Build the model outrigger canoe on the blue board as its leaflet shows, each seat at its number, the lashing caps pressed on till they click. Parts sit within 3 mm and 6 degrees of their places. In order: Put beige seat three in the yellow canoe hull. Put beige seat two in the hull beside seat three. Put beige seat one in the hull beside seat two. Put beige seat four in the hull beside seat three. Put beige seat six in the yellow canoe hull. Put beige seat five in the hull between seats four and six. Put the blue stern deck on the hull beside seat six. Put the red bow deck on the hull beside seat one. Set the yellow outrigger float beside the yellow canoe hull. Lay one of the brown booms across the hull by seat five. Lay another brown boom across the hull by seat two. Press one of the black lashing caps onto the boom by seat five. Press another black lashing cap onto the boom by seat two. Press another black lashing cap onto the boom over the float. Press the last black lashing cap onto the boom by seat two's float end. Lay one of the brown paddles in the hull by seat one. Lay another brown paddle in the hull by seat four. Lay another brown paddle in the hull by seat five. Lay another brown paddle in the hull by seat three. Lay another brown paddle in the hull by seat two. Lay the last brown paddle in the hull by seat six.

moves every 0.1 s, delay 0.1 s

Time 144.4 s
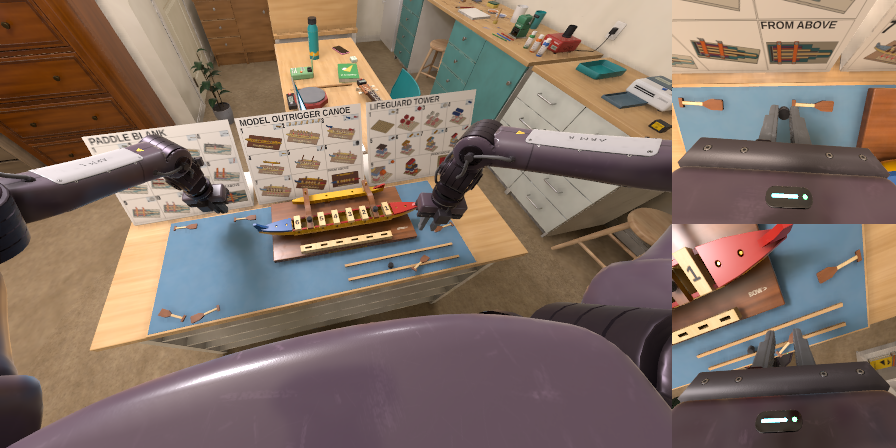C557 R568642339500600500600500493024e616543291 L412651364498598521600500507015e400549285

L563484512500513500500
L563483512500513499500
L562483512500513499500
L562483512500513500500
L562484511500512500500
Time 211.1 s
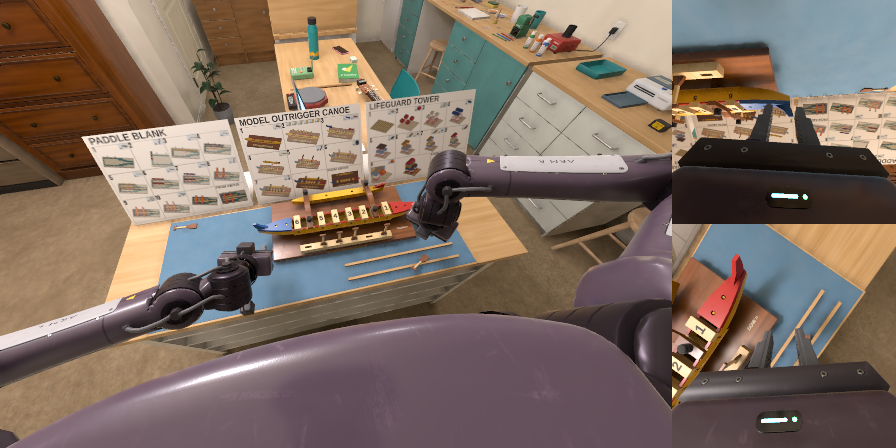C557 R566640337527590533578500437030e613548296 L445639320488572569401490493030e377578238

R500500499 L486501495493502501500
L485501495493502501500
L486501495493502501500
L486501495493502501500e501501505
L486501495493503501500e499495507
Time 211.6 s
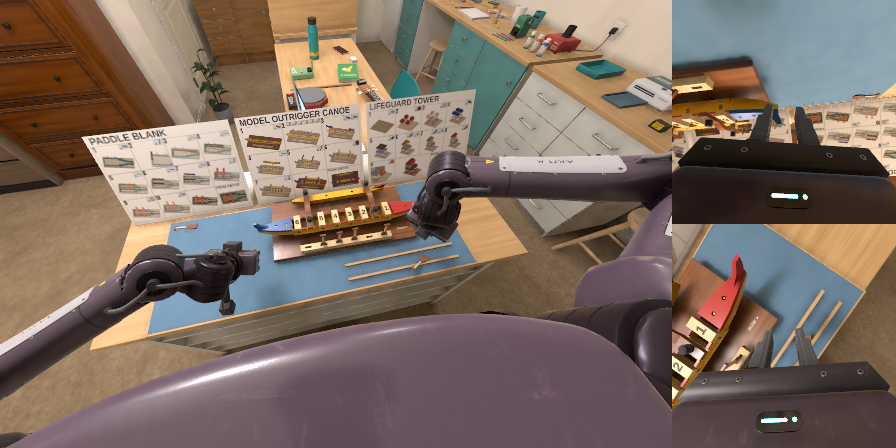C557 R566640337527590533578500437030e613548296 L439639317489579560401488498030e379584233

L487501495493503501500e499495507
L488501494493502501500e499496507
L486500494492502501500
L471502489484507501500e493483504
L451504482473512500500e487466504
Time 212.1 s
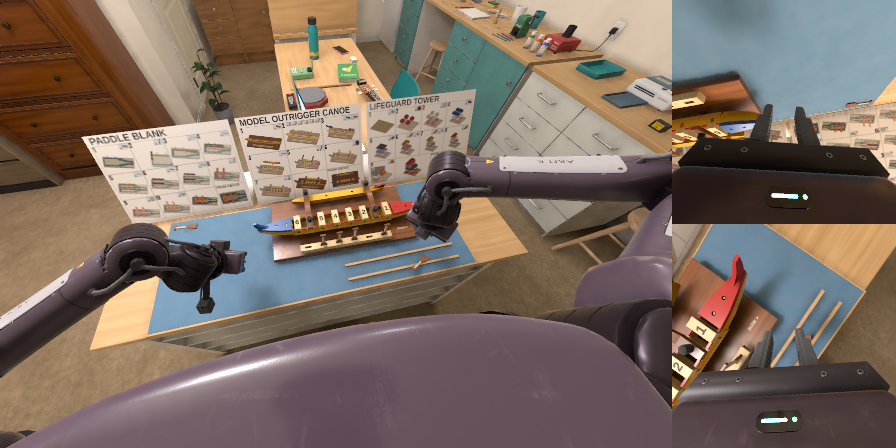C557 R566640336527590533578500437030e613548296 L428640314492589544401487509030e376578236

L446502480472512499500e488464503
L453499483479509498500e493473502
L460499484483508498500e495477503
L464500486486507499500e497480506
R501499499 L468502489489505499500e498483506
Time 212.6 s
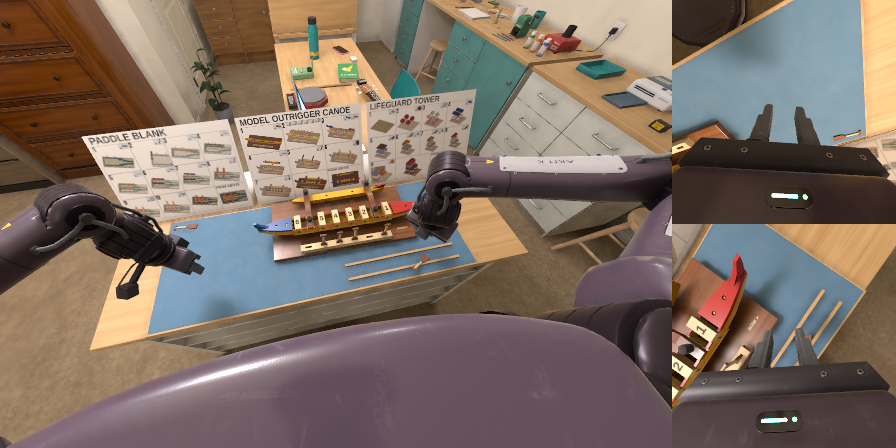C557 R567640336527590533578500437030e613548296 L405641306499600509404496529030e372565236

L477503492493503499500e499489504
L490501496497501500500
hold
L501499499
hold
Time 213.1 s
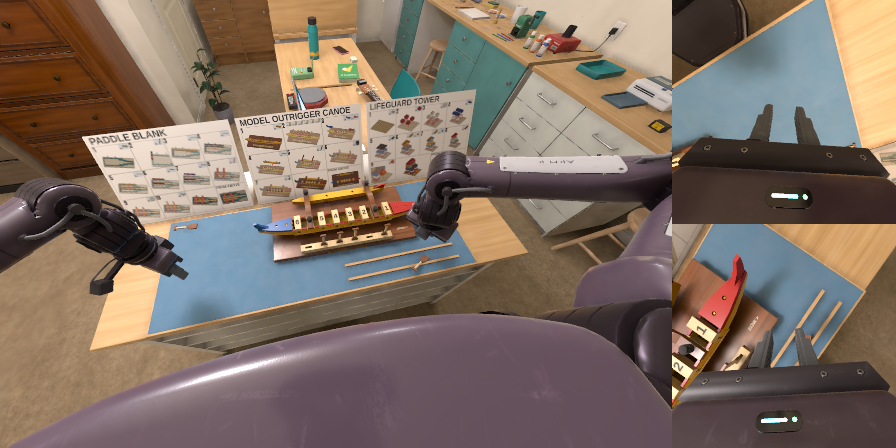C557 R567640336527590533578500437030e613548296 L397642303500600500405500533030e371559236

hold
hold
L501500500
hold
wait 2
B500504495
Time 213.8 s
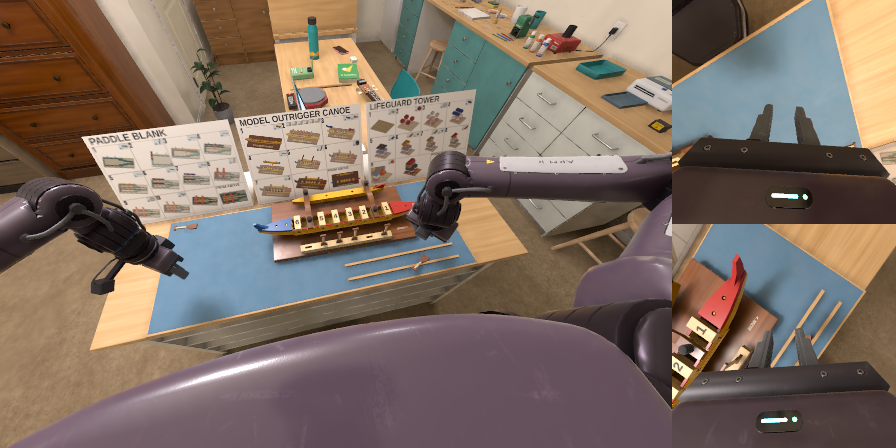C557 R567640336527590533578500437030e613548296 L397642303500600500405500533030e371560237

B498515481
B497529465
B497539454
B497540453
B497533462
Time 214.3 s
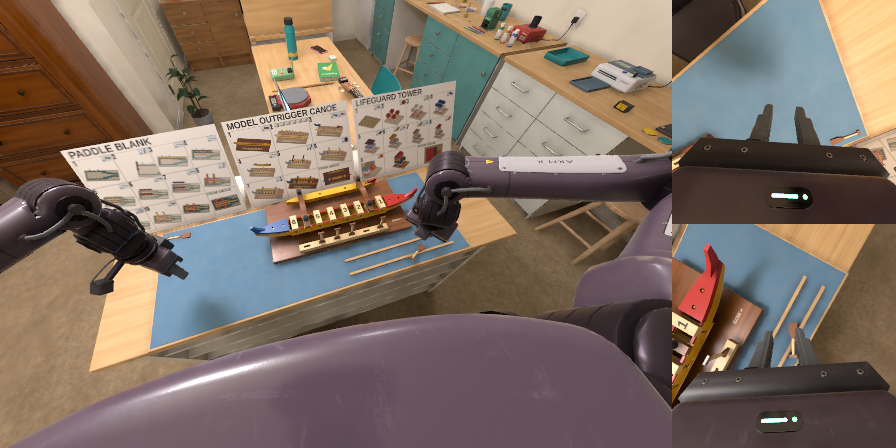C557 R566640336527590533578500437030e613548299 L397642303500600500405500533030e372560235

B498518479
hold
hold
hold
hold
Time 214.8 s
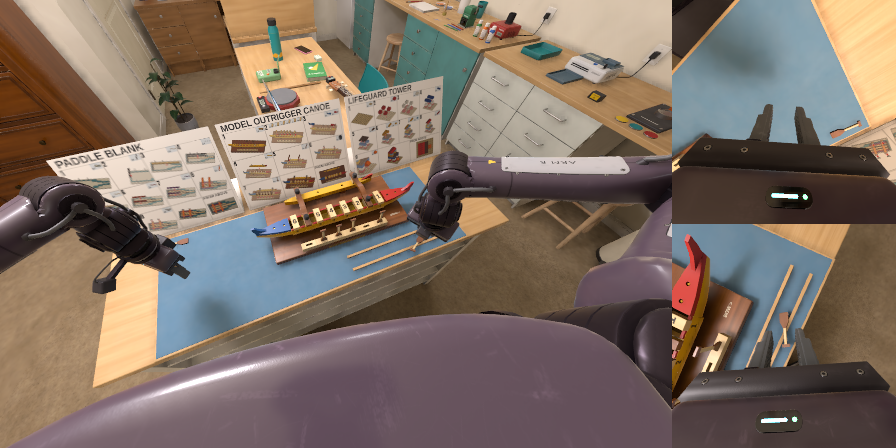C557 R567641336527591533578500437030e613548295 L398642303500600500406500533030e371560237

hold
hold
L500500499
hold
hold
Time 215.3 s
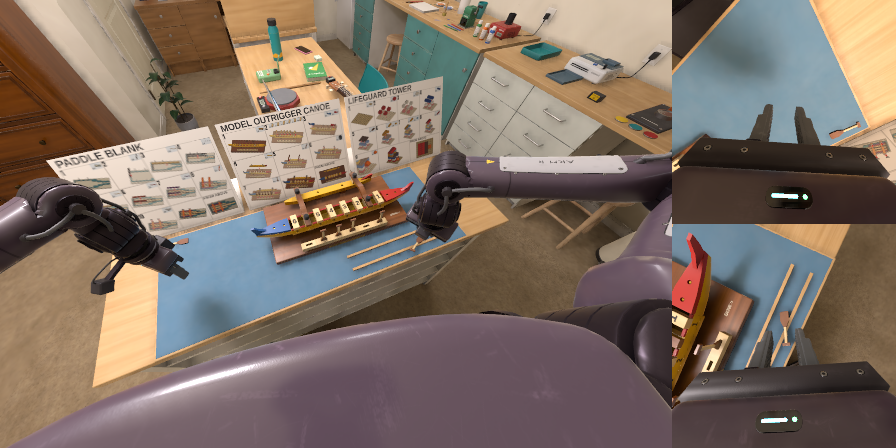C557 R567640336527590533578500437030e613548296 L398642303500600500405500533030e372560237

hold
R500502499499500501500
R500508500497500502500
R500523499495500504500
R500536498494500505500
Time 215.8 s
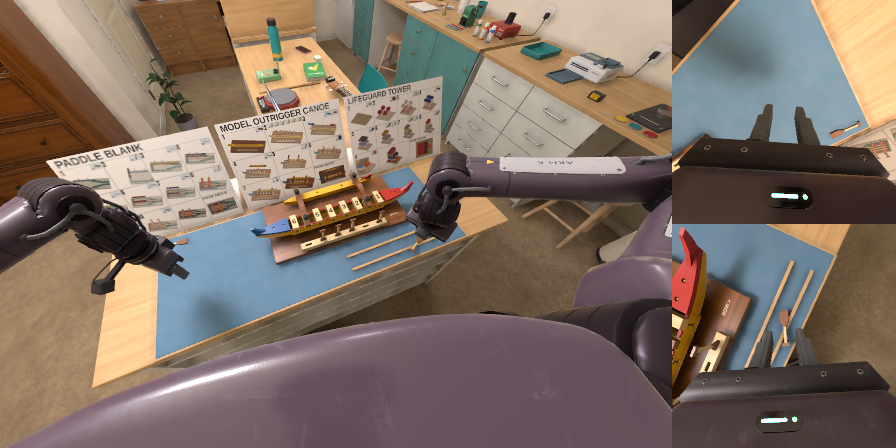C557 R567645337524593529578500437030e614549295 L398642303500600500405500533030e372560237

R500535498495500504500
R500526499497500503500
R500513499
hold
hold
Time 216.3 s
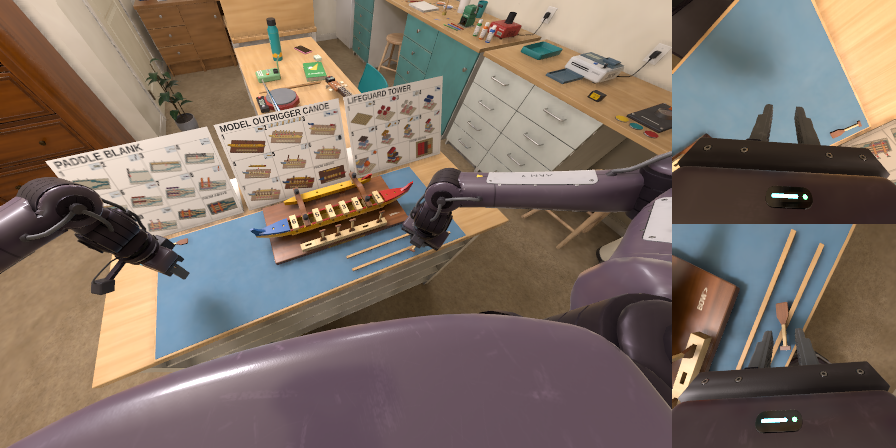C557 R566657336520595524578500437030e613553296 L398642303500600500405500533030e371560236

hold
R499505499
R499512498
R499514498
R500512499
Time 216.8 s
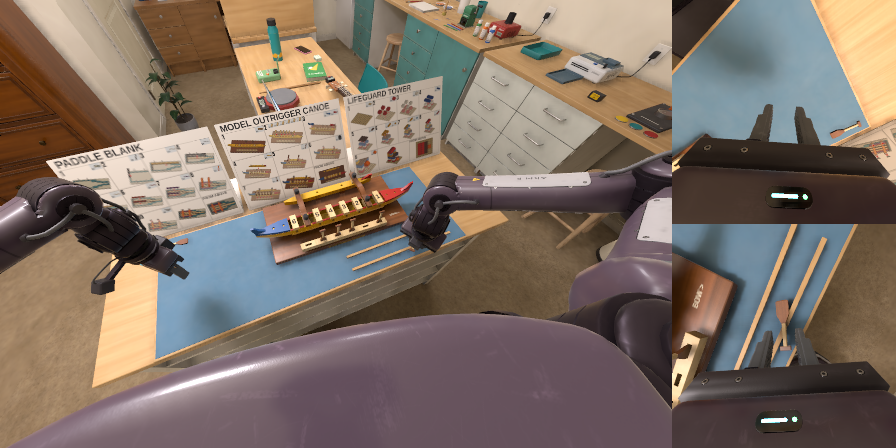C557 R566660336520595524578500437030e612554297 L398642303500600500405500533030e371560237

R500509499
R501507498
hold
hold
hold
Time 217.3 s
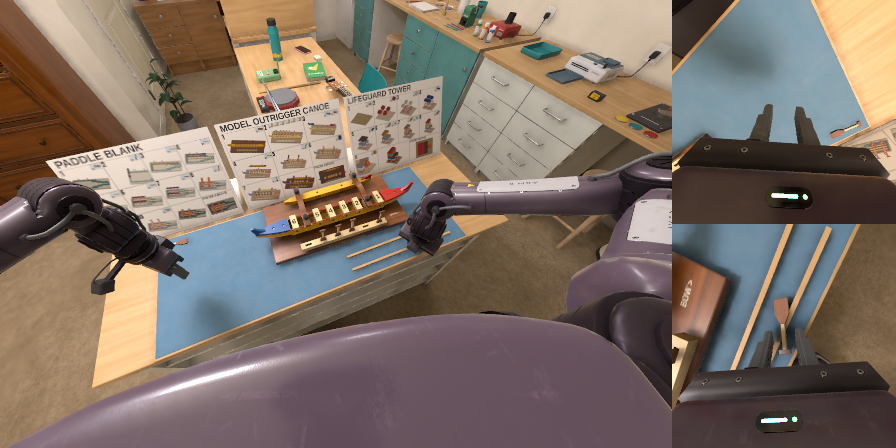C557 R566664336520595524578500437030e611556298 L398642303500600500405500533030e371560237

R500499499500500500470
hold
hold
hold
hold
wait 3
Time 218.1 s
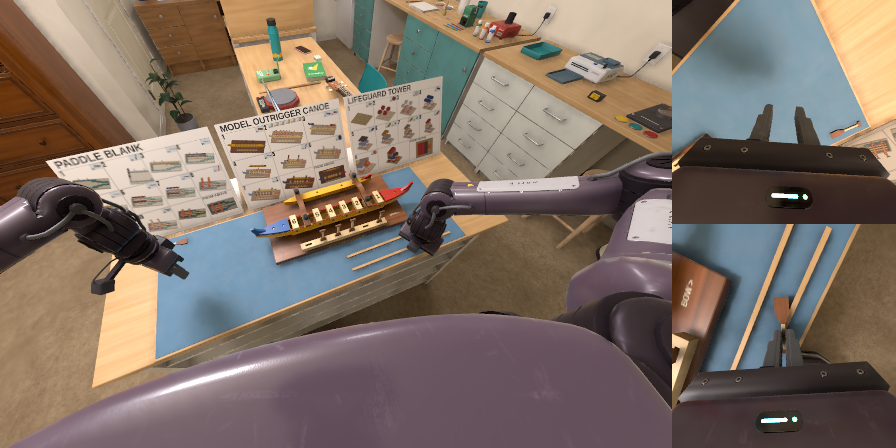C557 R566664336520595524578500437005e611556298 L398642303500600500405500533030e371560237

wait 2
R498488501503504503500e505495496
R494477502507510507500e510491490
R487475504512520513500e512494486
R480478507516528519500e512499484
R477483509517531523500e512501484
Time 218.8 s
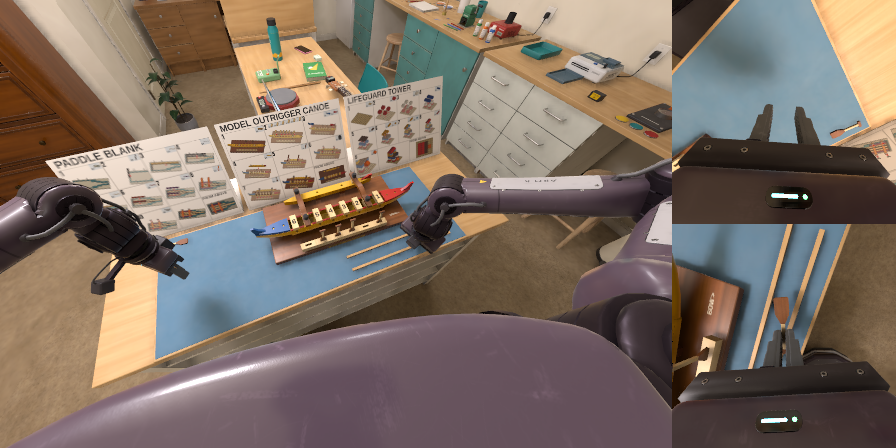C557 R561655338512593533560520423005e616553292 L398642303500600500405500533030e371560237

R476486509516531526500
R477488508515530528500
R478489508513529529500
R478489508512528530500
R478489508511526532500
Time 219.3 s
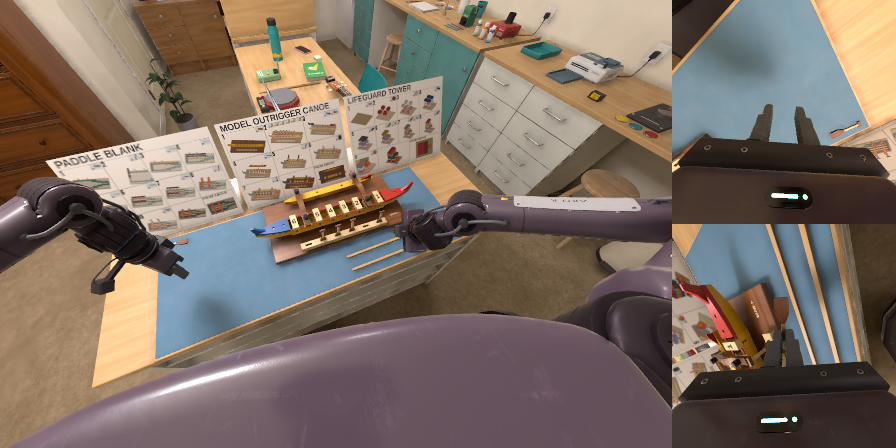C557 R548649343493582557490556418005e621556283 L398642303500600500405500533030e371560237

R478489508510525534500
R478489508509524535500
R477489508507522536500e494510509
R475489508506520537500e489514516
R474490508505518536500e485519520
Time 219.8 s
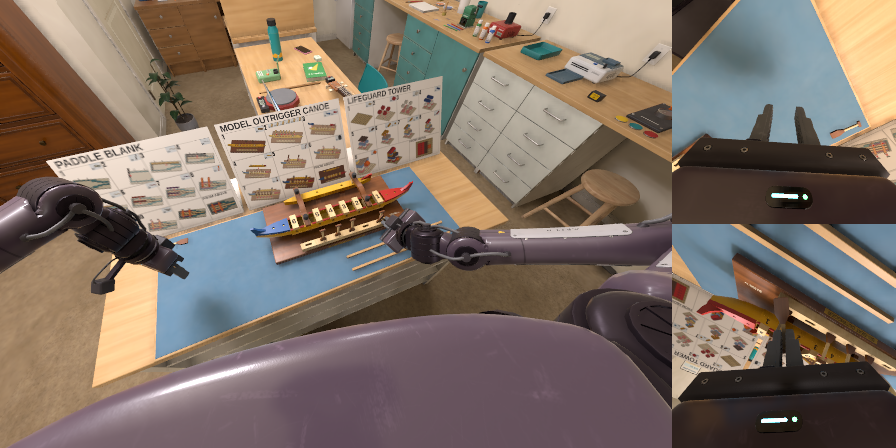C557 R537644347478564573429541443005e621559282 L397642304500600500405500533030e371560237

R475494507504514532500
R482501505503509523500
R490508502502505514500
R496506500501503506500
hold
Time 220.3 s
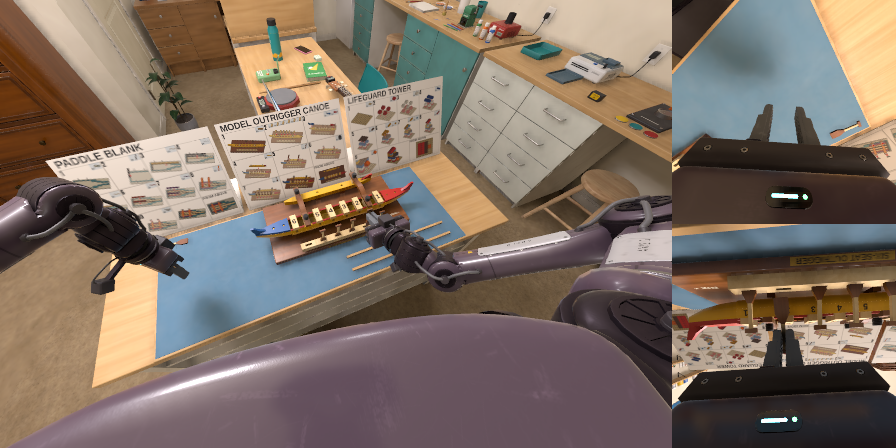C557 R526643350468546583407500464005e613570291 L398642303500600500405500533030e371560237

R500500499500500500500
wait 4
R501499499
hold
hold
R500501499504500502500
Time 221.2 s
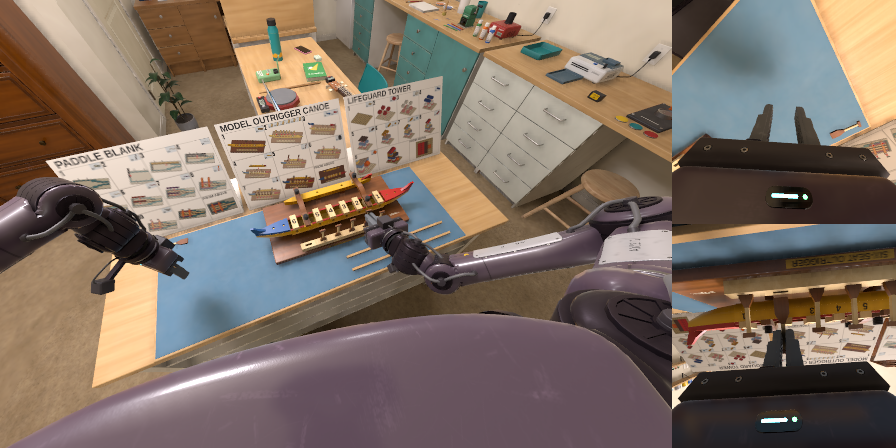C557 R526643351468546583406500465005e613570291 L398642303500600500405500533030e371560237

R500503499507500503500
R501502499506500502500
R501501499
R500502499
R500503499
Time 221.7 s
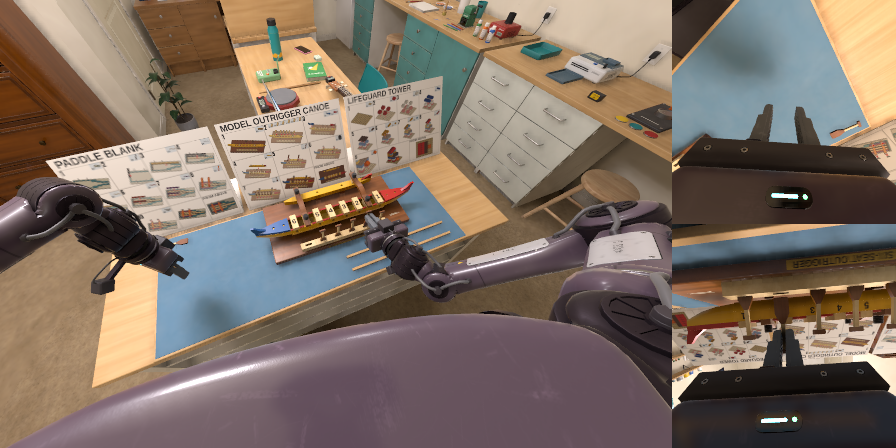C557 R526644351467538586407500464005e611574292 L398642303500600500405500533030e371560237

R501503499
R501504499
hold
hold
hold
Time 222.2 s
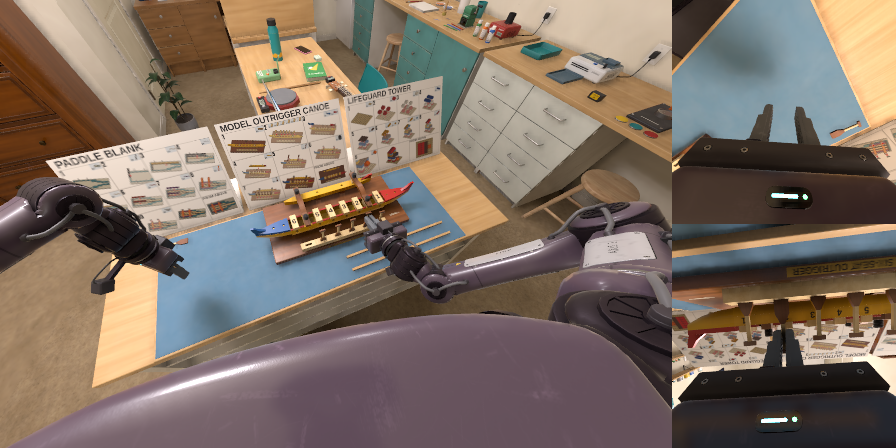C557 R526646351467538586407500465005e610575292 L398642303500600500405500533030e371560237

R500504499
R500509499
R501508499
R501505498
hold
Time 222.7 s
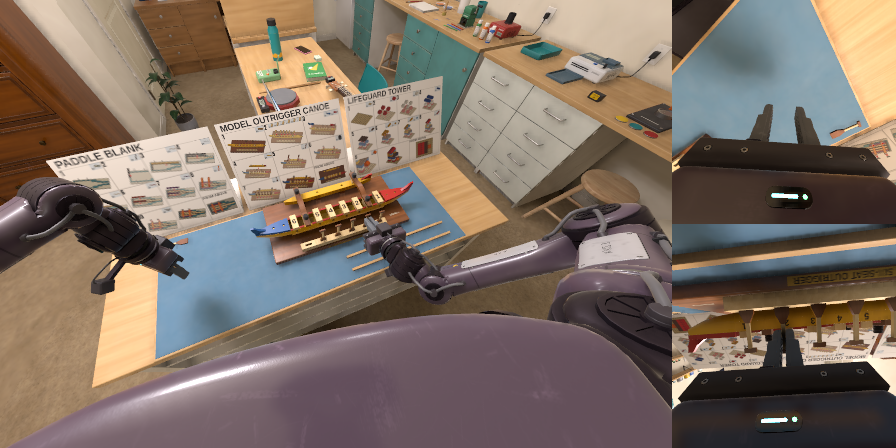C557 R526649351467538586407500465005e609577293 L398642303500600500405500533030e371560237

R500501499
hold
hold
R501499499500500500525
hold
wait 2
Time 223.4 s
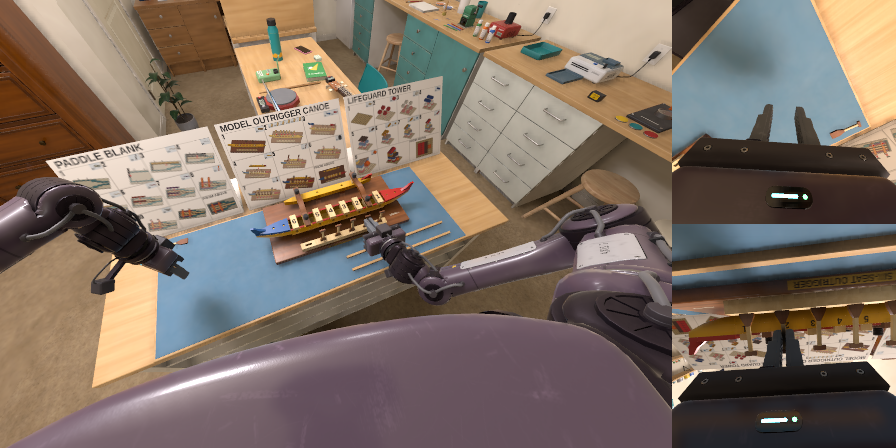C557 R526650351467539586407500465005e609577293 L398642303500600500405500533030e371560237

hold
hold
hold
hold
R500496499 L499499500500501500500
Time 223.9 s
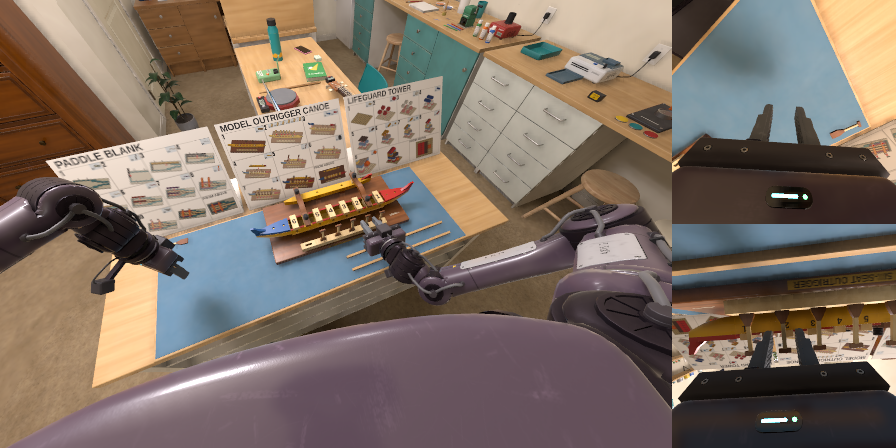C557 R526650351467539586407500464030e609577293 L398642303500600500405500533030e371560237

R500482499e505490500 L491498508501505498500e501496504
R502469499499500499500e512480496 L483498517501509497500e501492509
R510475497495497492500 L478503521502513496500e501493510
R519486495490493484500 L477507522503517494500
R524492494488492481500 L477509523504519494500
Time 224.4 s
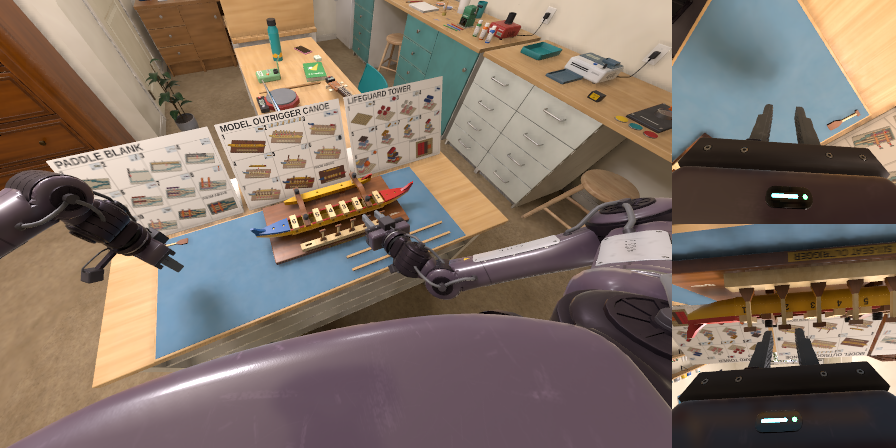C557 R528641350468543584407503463030e615569290 L391642310504600501410503544030e372557239

R524494493488491481500 L478509523505519494500
R523499493487489481500 L478509522506520494500e505500519
R523503493486488481500 L477509523506521494500e508495523
R523504493485488482500 L477509524507521494500e510494530
R523504493485487483500 L478510523506520495500e515498535
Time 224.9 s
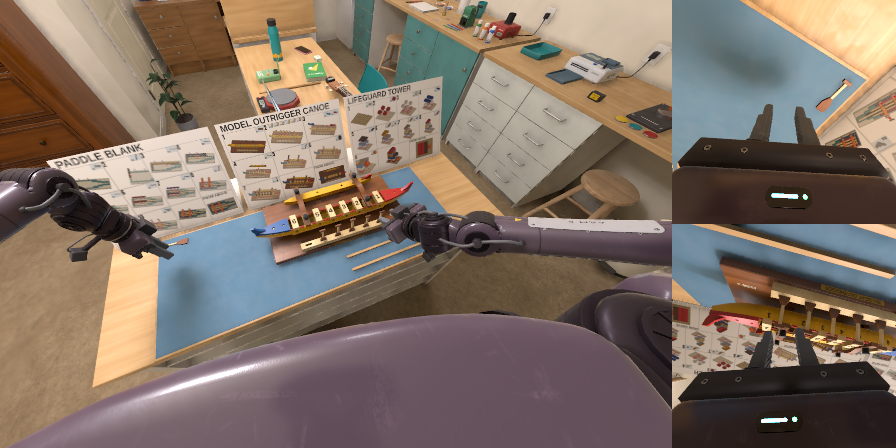C557 R540639347474571566421524443030e624555277 L378648323518598506434508575030e374557249

R523503493485486484500 L478510521506517496500e519499537
R522503492485486484500 L479511520507515496500e522502541
R522502492484485484500 L479511519507515496500e532510546
R529502490479480483500 L483514516506512498500e536522543
R537503488475475483500 L488517513505508499500e535531532
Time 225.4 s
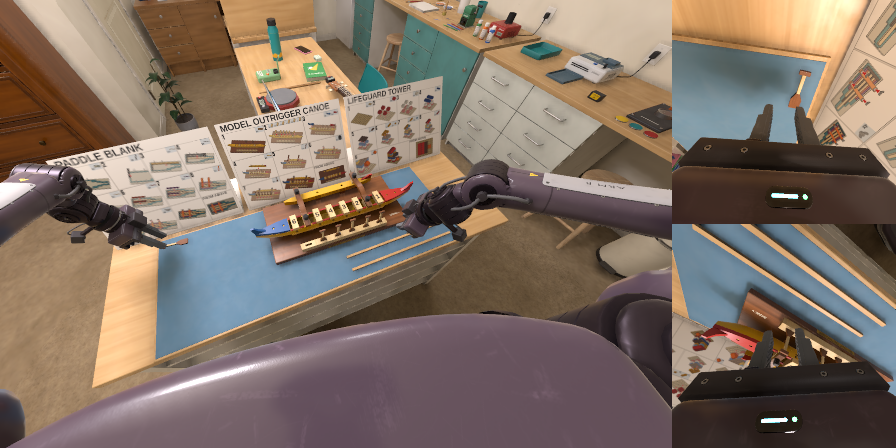C557 R553641343487593533452524415030e622551283 L365655336531595509465502594030e389561274

R536502489477477487500 L494512505502504499500e523523517
R530502490482483491500 L499503500e510510506
R518502493490491495500 Le503504501
R506501496496497498500
hold
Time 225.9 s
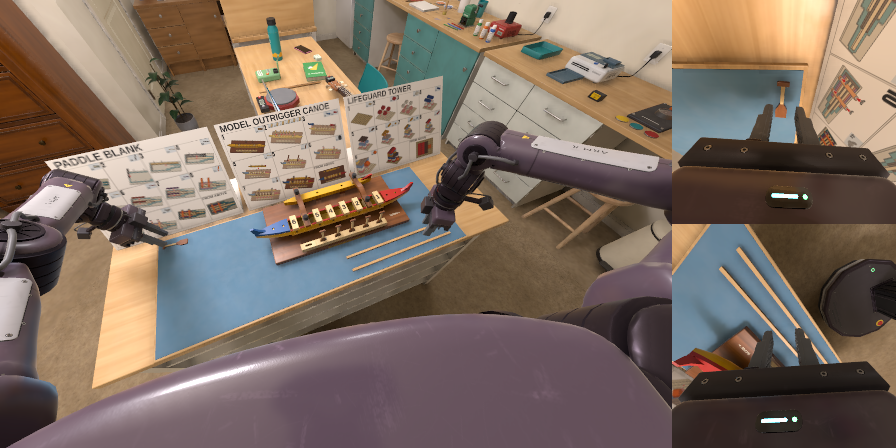C557 R568642338499600501483501401030e618549288 L362660338533594510471500596030e395566278

hold
hold
hold
L502499497
R500499499 L503498495
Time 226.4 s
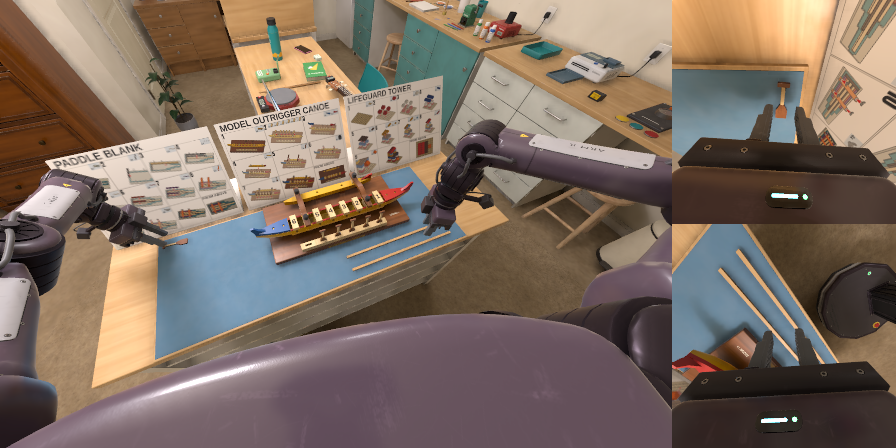C557 R568642338500600500484500401030e618549289 L362660338533594510470500595030e395566278

hold
hold
hold
L502505498
L503511498
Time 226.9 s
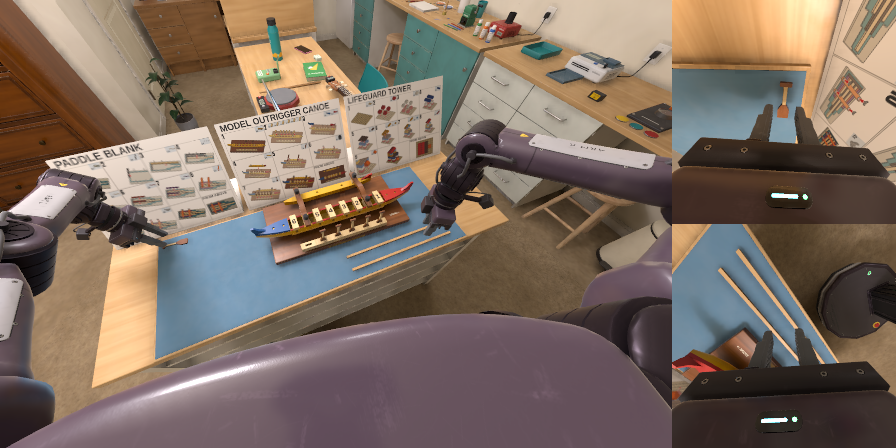C557 R568642338500600500484500401030e618549289 L363659338533594510470500595030e394566277

L503514498
L501512498
L502509498501500500500
L501506498
hold
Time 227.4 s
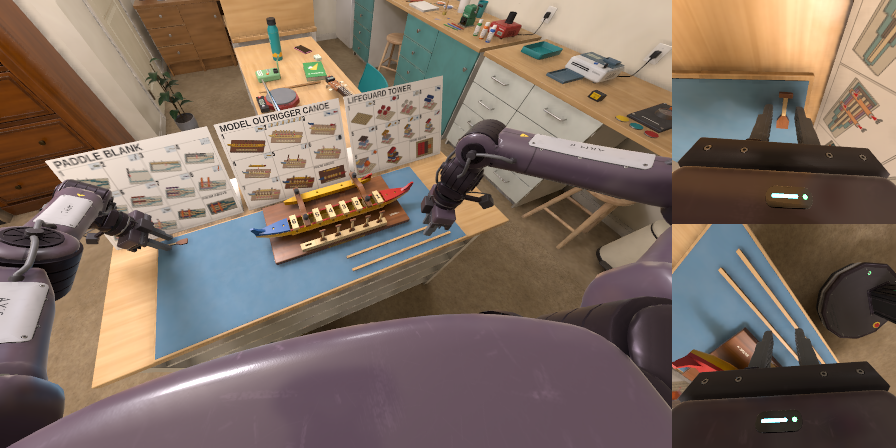C557 R568642338500600500484500401030e618549289 L363666338533594510470500595030e396571278

hold
hold
hold
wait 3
L501498498500500500470
hold
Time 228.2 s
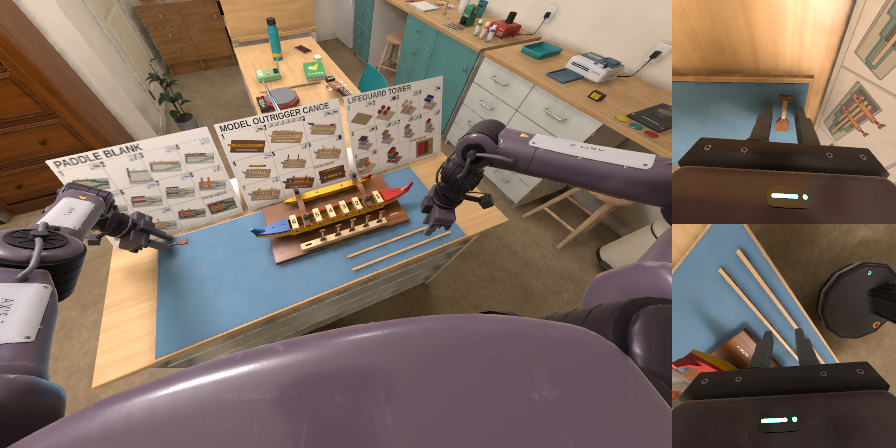C557 R568642338500600500484500401030e618549289 L363667338533594510470500595030e397572278

hold
hold
hold
hold
hold
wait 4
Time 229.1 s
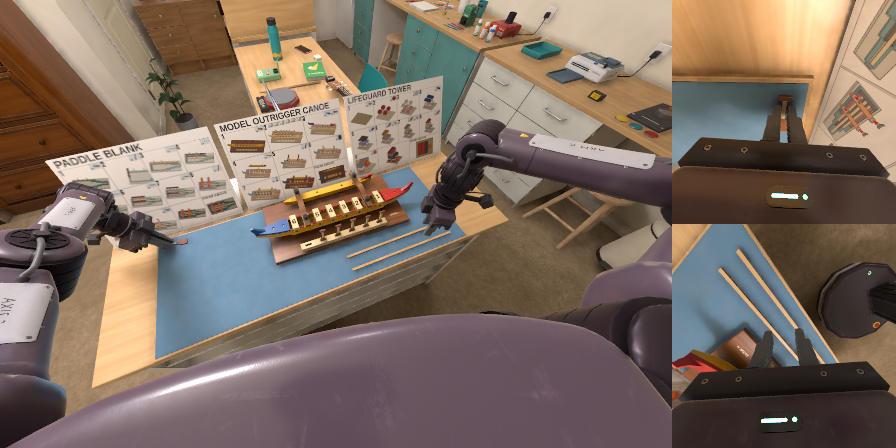C557 R568642338500600500484500401030e618549289 L363667338533594510470500595005e397572278

hold
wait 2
L501484498503502502500
L502470497505504504500
L505465497507506505500
L506466497508508505500
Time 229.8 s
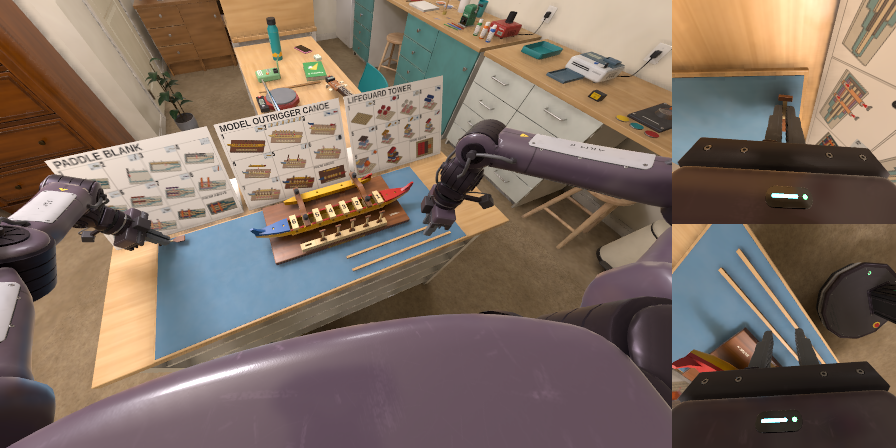C557 R568642338500600500484500401030e618549289 L363659338529595514474494596005e386562269

L505465499509509506500e474484465
L506468501510509507500
L510467501512511510500
L515463501514513513500
L518459501516514514500
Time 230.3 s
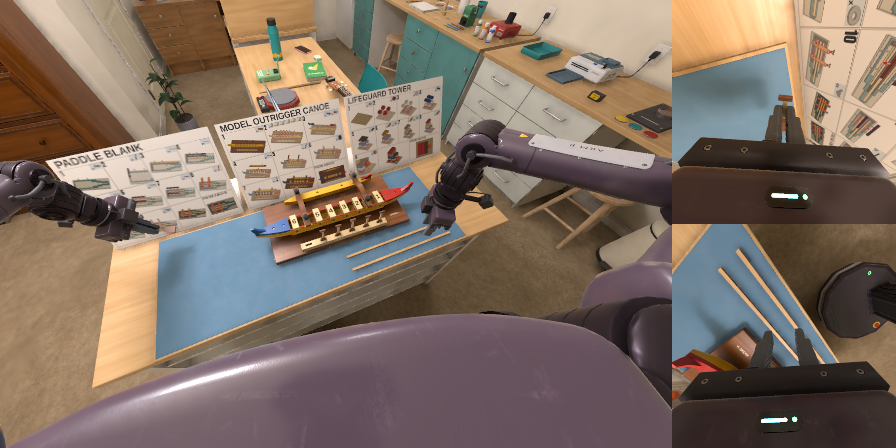C557 R568642338500600500484500401030e618549289 L367641338518594528495472596005e373554246

L524459500517517518500
L532458500519520523500
L541459500521522528500
L548463499520522531500
L553469499519521534500
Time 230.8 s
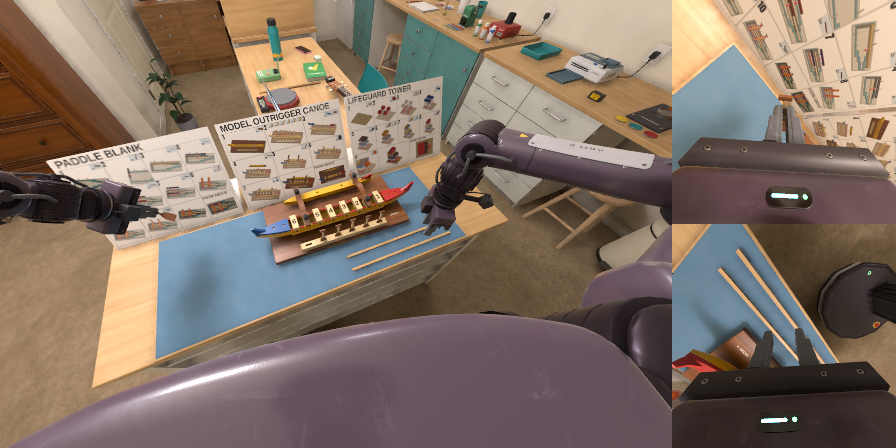C557 R568642339500600500484500401030e618549289 L380621339497584555539451578005e370551228

L556474499518519536500
L555480497515515534500
L552486497511511529500
L547490497509509525500e502505527
L538493497507506519500e501502527
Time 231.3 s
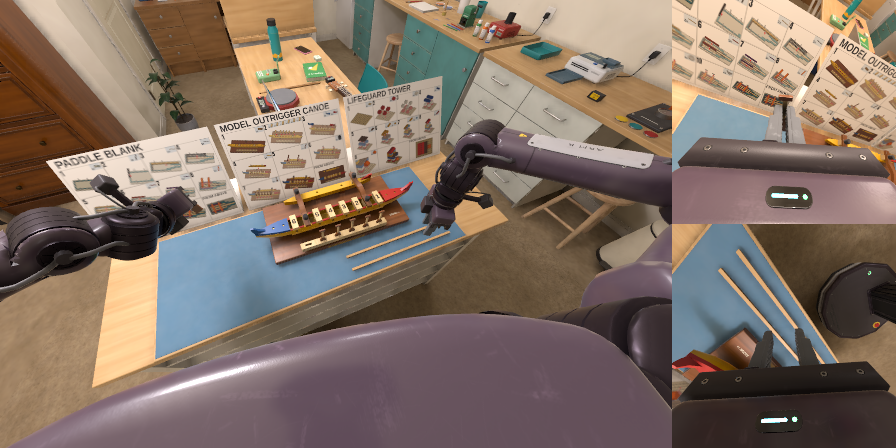C557 R568642339500600500484500401030e617549290 L411607339474552581587476543005e370553231

L528495497505503513500e503497528
L524497497503503510500
L524497497503503509500e511475546
L523498498503502509500e520464556
L531499496503501508500e525472559
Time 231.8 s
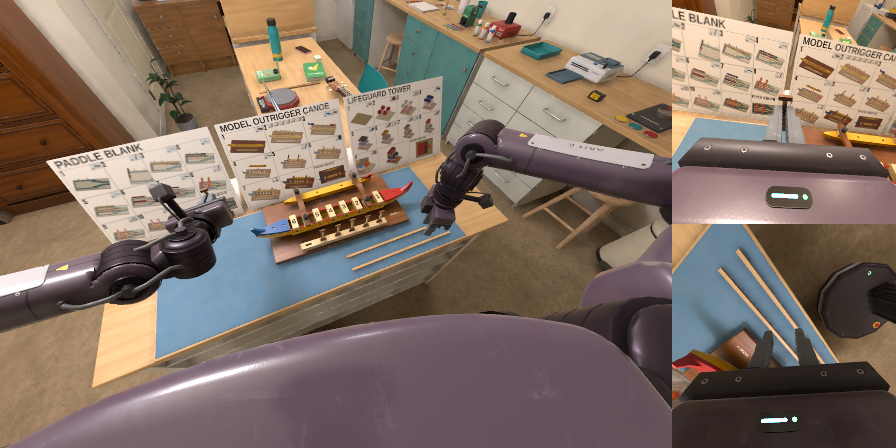C557 R568642339500600500484500401030e618549290 L427605337469539587593494536005e375543253

L548502494502501506500e527505555
L560507492e530532552
L562512492e538539550
L560518493e547533549
L557525494
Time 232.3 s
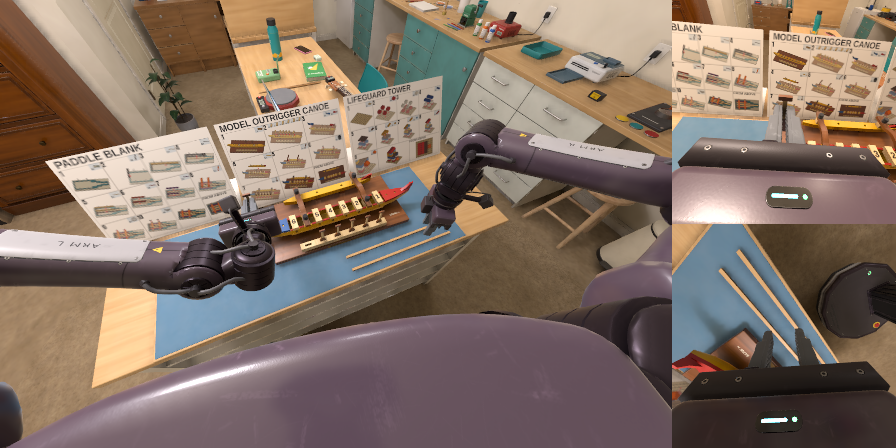C557 R568642339500600500484500401030e617549289 L455609335467535588594500535005e395553281

L550534494
L542545494
L529550495
L517552497
L508544498
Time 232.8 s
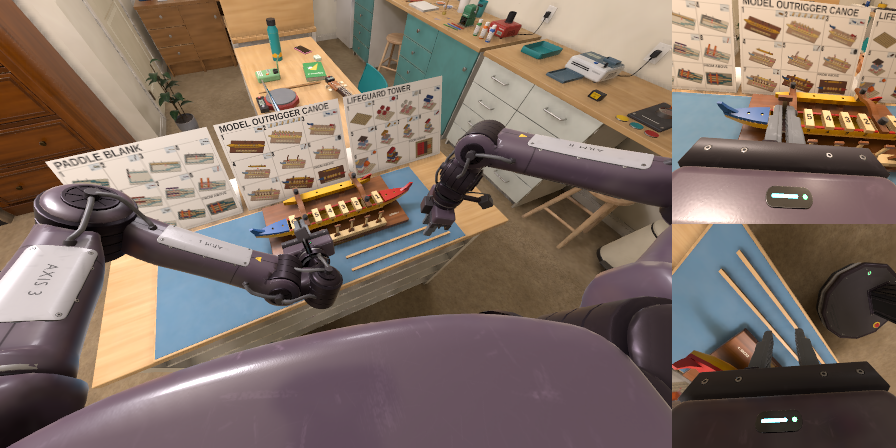C557 R567642338500600500483500401030e617549289 L478631332467534588594500535005e419570293

L503532498
L500518498
L499507498
hold
hold
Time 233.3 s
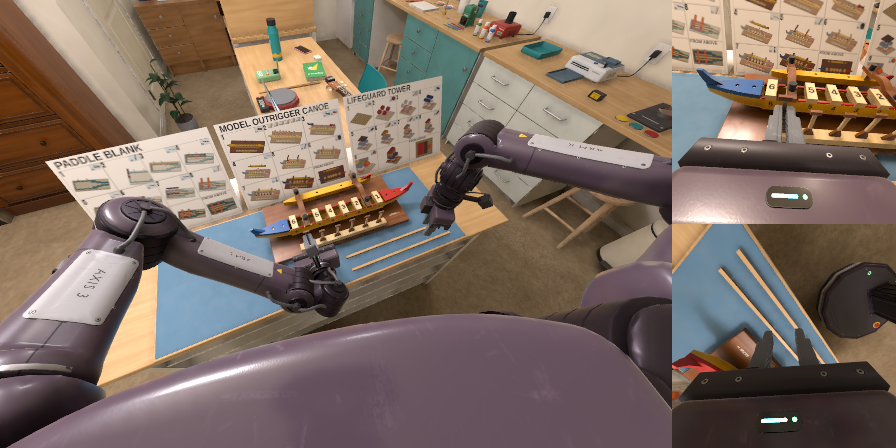C557 R567642338500600500484500401030e617549289 L479644332467534588594500535005e424574293

hold
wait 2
L498500500
hold
L498500500
hold
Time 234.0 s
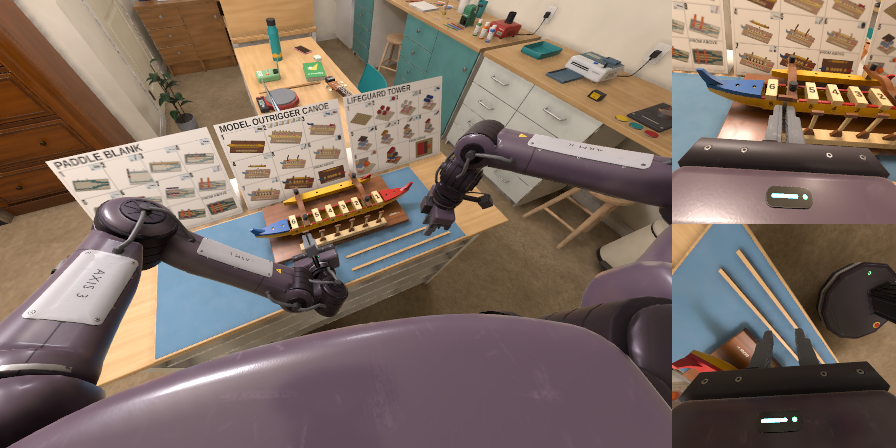C557 R568642338500600500484500401030e617549289 L479644332467534588594500535005e423574293

L499499499
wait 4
L499501499
L499503500
L499504500
L499503499
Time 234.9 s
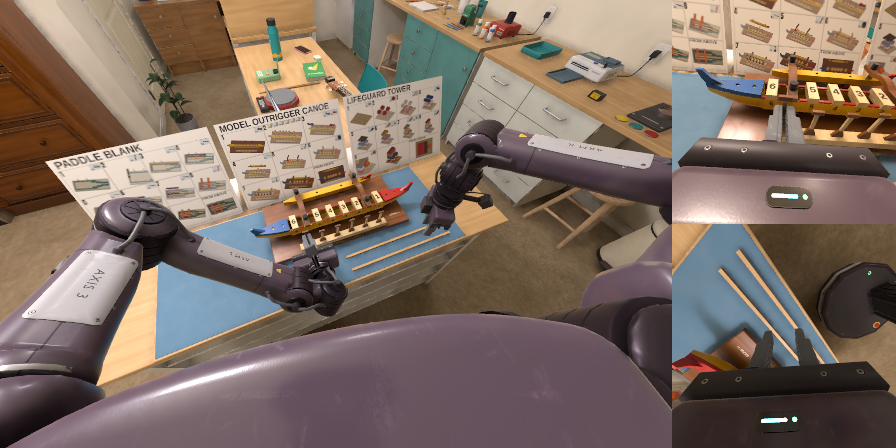C557 R568642338500600500484500401030e617549289 L479645333467534588594500535005e424574293

L500503499
L500504499
hold
hold
hold
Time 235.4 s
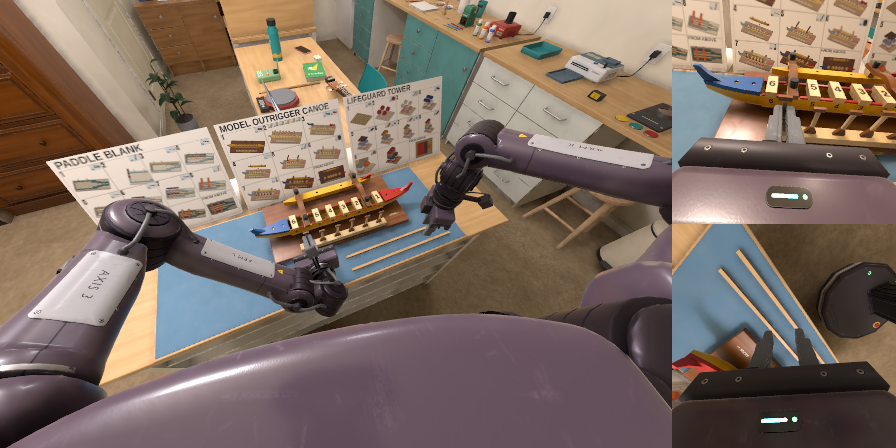C557 R568642339500600500484500401030e617549290 L479646333467534588594500535005e424575293

L499506499
L499511498
L499509499
L499505499
hold
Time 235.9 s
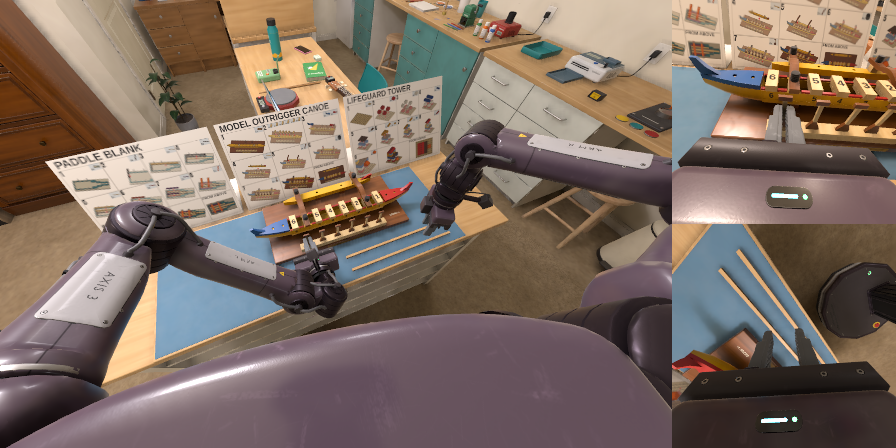C557 R568642338500600500484500401030e617549289 L479650333467534588594500535005e425576292

hold
hold
L500499499500499500525
hold
hold
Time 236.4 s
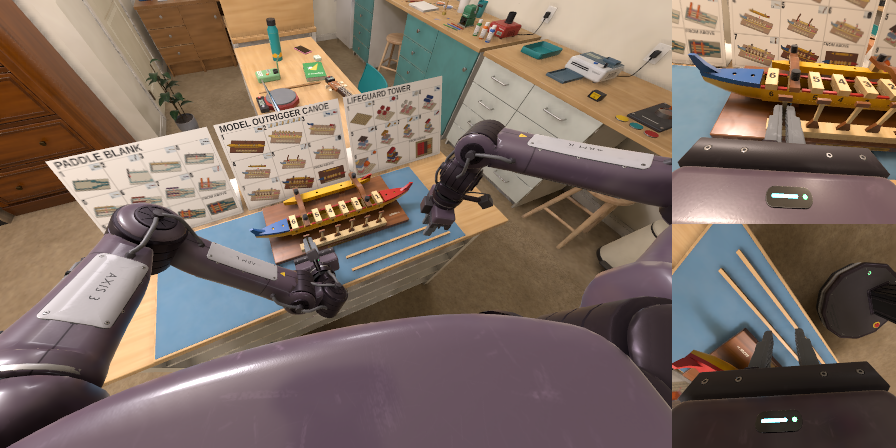C557 R568642338500600500484500401030e617549289 L479650333467535588593500536005e426577292

hold
hold
hold
L499497499
L499484499
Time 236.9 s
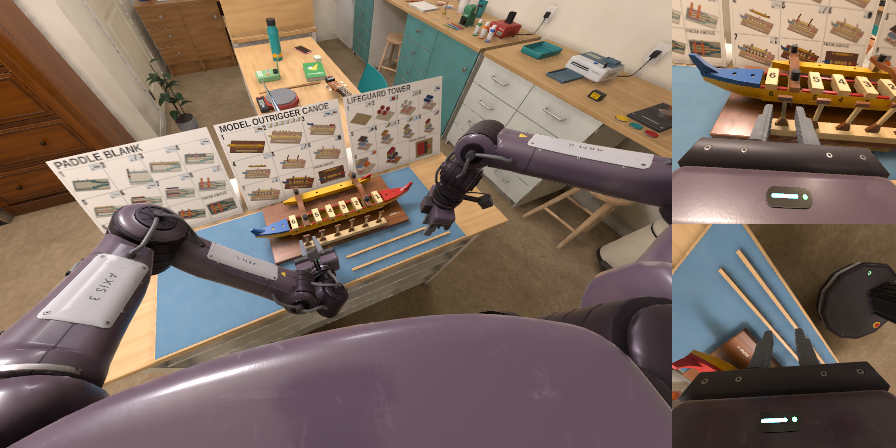C557 R568642338500600500484500401030e617549289 L479650333467534588593500536030e425577292

L495470498499501500500e485483502
L479469493494503498500
L462476487488505496500
L457487486486506495500
L462497486486507495500
